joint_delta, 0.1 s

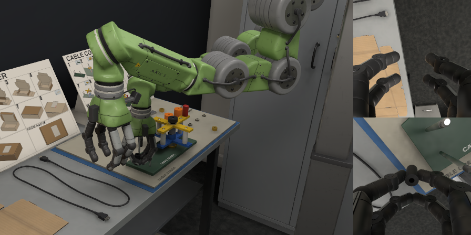R joints -52 33 28 24 148 103 -26, 425 248 80, 0 0 -100, -69 -72 -1, 11, tips 18 -14 146, 18 14 146, -18 6 143, -18 -5 143. L joints 55 -7 89 32 117 152 45, 336 566 268, 1 0 -100, -96 28 -1, 35, tips 18 25 147, 18 -25 147, -18 -25 147, -18 25 147. Torso joints 817. Base. Camera -95 1259 737, 34 -85 -41, -91 -40 7

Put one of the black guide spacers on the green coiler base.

R502408615563439625443489t500513494i500481492m500489495r500511495 L500497494508504495504501t500500500i500500500m500501500r500500500 T503 B500500500
